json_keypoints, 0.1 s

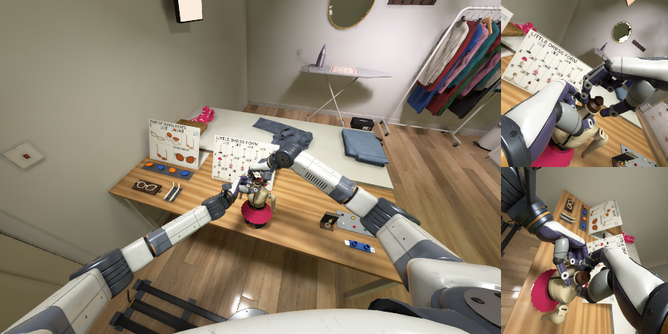R 582 -109 330, 0 -1 -100, 68 74 -1, 30, tips 14 24 124, 24 69 125, 6 69 126, -10 40 64, -22 40 57. L 583 -101 302, 8 -93 -35, -100 -9 0, 19, tips 15 -24 124, 15 -70 125, 6 -45 63, -10 -43 56, -22 -42 51. Base. Head -8 46. Camera 129 -12 893, 69 -10 -72, -14 -99 0
{"right": {"points": [582.4, -107.1, 450.1, 564.9, -127.4, 330.5, 599.1, -90.2, 329.8], "thumb": [14.3, 23.6, 124.0], "index": [24.0, 69.0, 125.0], "middle": [6.1, 69.2, 125.5], "ring": [-10.3, 40.3, 64.4], "little": [-22.1, 40.1, 57.5]}, "left": {"points": [572.7, 10.9, 343.4, 563.3, -102.9, 301.9, 602.0, -99.5, 302.0], "thumb": [15.3, -23.8, 124.1], "index": [15.1, -70.1, 124.9], "middle": [6.4, -45.3, 62.7], "ring": [-10.1, -43.0, 55.9], "little": [-21.8, -41.7, 51.0]}, "base": [0.0, 0.0, 0.000], "head": [-0.141, 0.799]}

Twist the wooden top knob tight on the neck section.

{"right": {"points": [583.1, -107.6, 450.0, 576.2, -132.5, 330.1, 589.7, -84.0, 329.8], "thumb": [13.9, 23.1, 124.0], "index": [24.0, 69.1, 125.0], "middle": [6.2, 69.5, 125.6], "ring": [-10.3, 40.2, 66.1], "little": [-21.8, 39.9, 57.8]}, "left": {"points": [573.3, 11.3, 343.3, 571.6, -101.9, 301.6, 594.9, -99.8, 301.6], "thumb": [17.5, -55.9, 112.1], "index": [20.2, -38.3, 112.8], "middle": [6.4, -44.6, 62.4], "ring": [-10.2, -43.2, 55.7], "little": [-21.1, -40.8, 51.7]}, "base": [0.0, -0.1, 0.000]}
